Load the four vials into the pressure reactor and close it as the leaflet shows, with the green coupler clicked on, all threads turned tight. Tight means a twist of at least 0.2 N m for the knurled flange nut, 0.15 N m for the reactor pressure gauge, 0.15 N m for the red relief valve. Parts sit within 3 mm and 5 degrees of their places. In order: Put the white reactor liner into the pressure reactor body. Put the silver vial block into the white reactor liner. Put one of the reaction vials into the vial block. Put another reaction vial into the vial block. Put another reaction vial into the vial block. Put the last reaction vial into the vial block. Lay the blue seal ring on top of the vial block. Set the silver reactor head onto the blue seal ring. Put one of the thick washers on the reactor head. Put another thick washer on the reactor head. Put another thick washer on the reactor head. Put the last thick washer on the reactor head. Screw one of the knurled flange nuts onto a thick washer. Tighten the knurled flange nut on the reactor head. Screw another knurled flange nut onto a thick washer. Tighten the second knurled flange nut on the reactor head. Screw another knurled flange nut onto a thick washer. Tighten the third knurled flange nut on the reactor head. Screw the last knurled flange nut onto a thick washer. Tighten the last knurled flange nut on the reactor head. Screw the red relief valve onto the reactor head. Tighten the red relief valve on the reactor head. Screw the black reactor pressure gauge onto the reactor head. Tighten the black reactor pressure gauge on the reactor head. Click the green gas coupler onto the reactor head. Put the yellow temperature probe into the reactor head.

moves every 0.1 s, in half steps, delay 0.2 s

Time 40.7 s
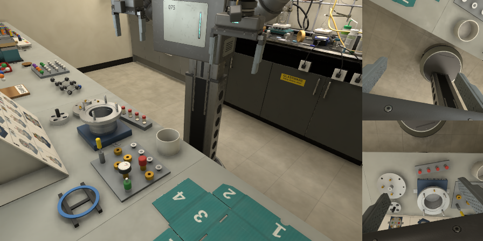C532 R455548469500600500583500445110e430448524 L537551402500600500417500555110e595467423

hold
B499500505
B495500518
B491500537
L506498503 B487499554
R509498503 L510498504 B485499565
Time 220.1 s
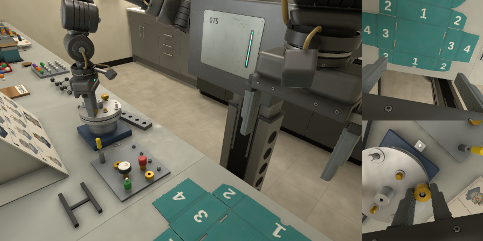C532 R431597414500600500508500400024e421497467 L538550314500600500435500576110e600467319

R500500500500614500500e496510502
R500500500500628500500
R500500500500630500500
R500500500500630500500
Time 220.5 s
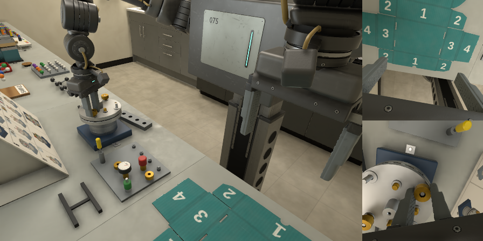C532 R431597414500600500445500416024e420499468 L538550314500600500435500576110e600467319

R500500500500630500500e496510502
R500500500500630500500
R500500500500630500500
R500500500501630499500
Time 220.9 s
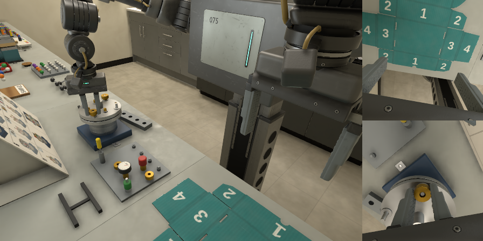C532 R431597414500600500400500490024e418502469 L538550314500600500435500576110e600467319

R500500500501628499500e497510500
R500500500500630500500
R500500500500630500500
R499500499500632500500
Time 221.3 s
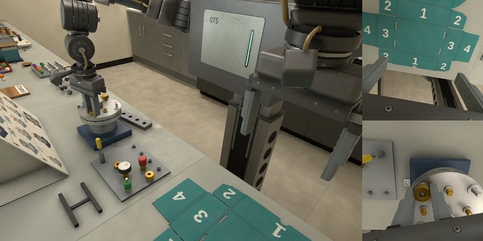C532 R431597414500600500430500571024e418504469 L538551314500600500435500576110e600467319

R500500500500630500500e503494497
R500500500500628500500e506484497
R500500500500628500500
R500500500500630500500
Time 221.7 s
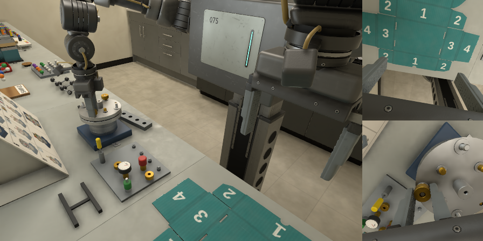C532 R431597414500600500513500599024e418505469 L538550314500600500435500576110e600467319

R500500500500630500500e497504503
R500500500500628500500e504488496
R500500500500630500500
R500500500500630500500e499502501
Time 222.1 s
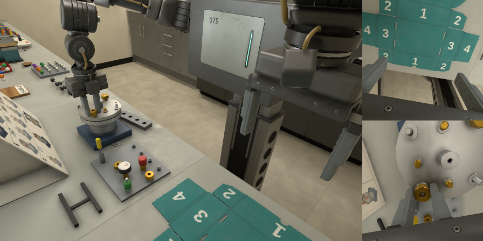C532 R431597414500600500579500562024e417506470 L538550314500600500435500576110e600467319

R500500500500632500500
R500500500500632500500
R500500500500602500510e497508503
R500500500500556500506
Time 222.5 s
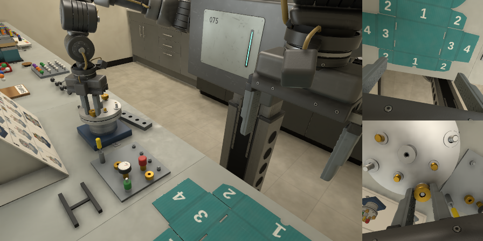C532 R431597414500600500594500467024e417507470 L538550314500600500435500576110e600467319

hold
R500500500500502500500
R500500500500474500500
R500500500500426500500
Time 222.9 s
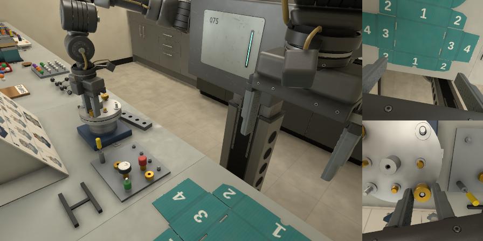C532 R431597414500600500583500444030e417507470 L538551314500600500435500576110e600467319

R500500500500386500500e503488500
R501500501500372500500
R501500501500372500500
R501500501500370500500e506486497
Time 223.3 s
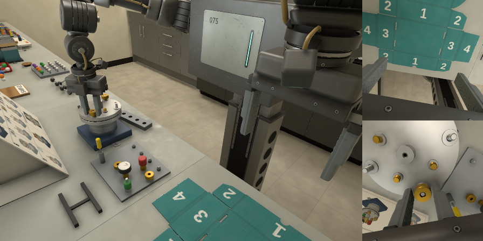C532 R430597414500600500600500495030e417506469 L538550314500600500435500576110e600467319

R500500500500370500500
R500498500500370500500
R500500500500370500500e504486498
R500500500500370500500
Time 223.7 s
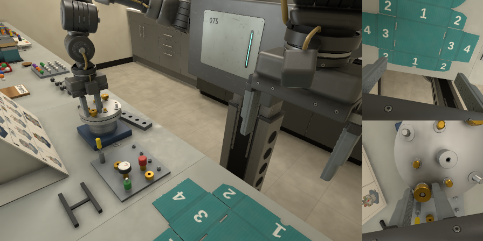C532 R431597414500600500567500575030e418503469 L538551314500600500435500576110e600467319

R499500501500370500500
R500500500500370500500e506484497
R500500500500368500500
R500498500500368500500
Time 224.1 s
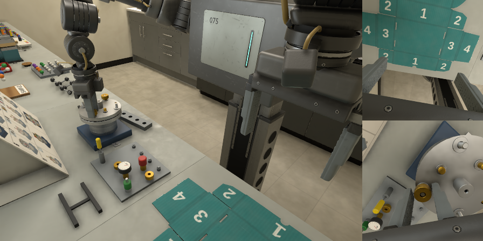C532 R431597414500600500484500599030e419501468 L538550314500600500435500576110e600467319

R500498500500372500500e506482500
R500500500499370499500
R500500500500370500500e497504503
R500500500500372500500
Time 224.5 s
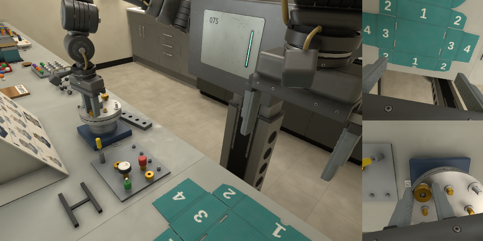C532 R431597414500600500412500548030e420498467 L538550314500600500435500576110e600467319

R500500500500370500500
R500500500500370500500
R501500501499368499500e499502504
R501498501499370499500
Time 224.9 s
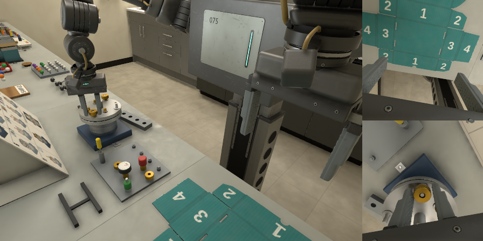C532 R431597414500600500407500462030e420498467 L538550314500600500435500576110e600467319

R500500500500372500500
R499500501500370500500
R500500500500398500469
R500500500500444500500
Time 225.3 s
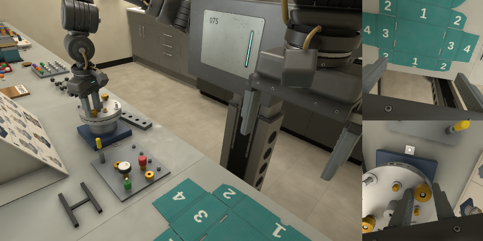C532 R431597414500600500472500404030e420498467 L538550314500600500435500576110e600467319

hold
R500500500500498500500
hold
hold
